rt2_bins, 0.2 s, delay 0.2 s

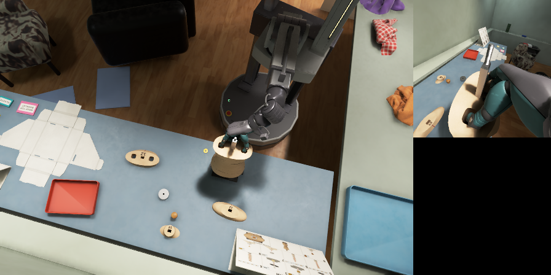R 694 60 1103, 45 13 -88, 31 -95 2, 52, tips 15 -2 121, 15 94 121, 6 36 86, -8 30 75, -18 31 67. Base. Camera 1051 150 2178, -29 -18 -94, -52 86 0

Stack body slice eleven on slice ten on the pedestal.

0 120 99 141 128 128 128 172 128 120 127 128 138 127 128 130 131 128 129 131 127 129 131 128 128 128
